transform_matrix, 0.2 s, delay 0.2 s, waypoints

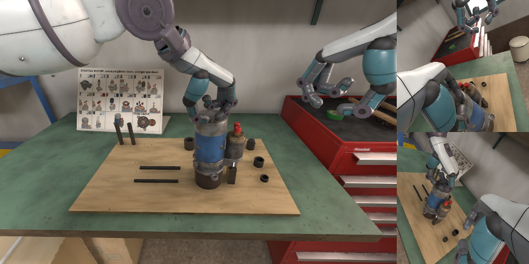R 569 -240 298, 0 0 -100, 85 53 0, 12, tips 24 36 134, 26 81 136, 9 54 93. L 631 -20 241, 1 0 -100, -50 86 0, 4, tips 24 -41 133, 26 -76 135, 9 -54 93. Base. Camera 257 2 436, 86 2 -52, 2 -100 0
right matrix: -0.534 0.846 0.003 0.569 0.846 0.534 0.000 -0.240 -0.001 0.003 -1.000 0.298; gripper: 0.012; thumb: 0.024 0.036 0.134; index: 0.026 0.081 0.136; middle: 0.009 0.054 0.093
left matrix: -0.864 -0.504 0.008 0.631 -0.504 0.864 0.000 -0.020 -0.007 -0.004 -1.000 0.241; gripper: 0.004; thumb: 0.024 -0.041 0.133; index: 0.026 -0.076 0.135; middle: 0.009 -0.054 0.093
base: 0.000 0.000 0.000

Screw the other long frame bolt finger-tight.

right matrix: -0.538 0.843 0.000 0.569 0.843 0.538 0.001 -0.240 0.001 0.001 -1.000 0.298; gripper: 0.013; thumb: 0.024 0.035 0.133
left matrix: -0.864 -0.504 0.008 0.632 -0.504 0.864 0.000 -0.020 -0.008 -0.004 -1.000 0.241; thumb: 0.025 -0.041 0.133; index: 0.026 -0.077 0.135; middle: 0.009 -0.055 0.093
